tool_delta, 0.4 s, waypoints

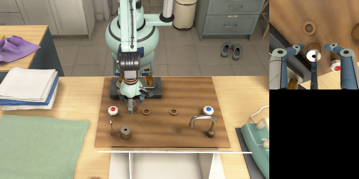R -34 837 700, 0 100 2, -90 1 -43, 67, tips 0 -42 146, 36 21 146, -36 21 146. Base. Camera 1738, -2 73 68, 100 3 0

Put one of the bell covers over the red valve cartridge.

R501500503500500500484t500512500i490494500m510494500
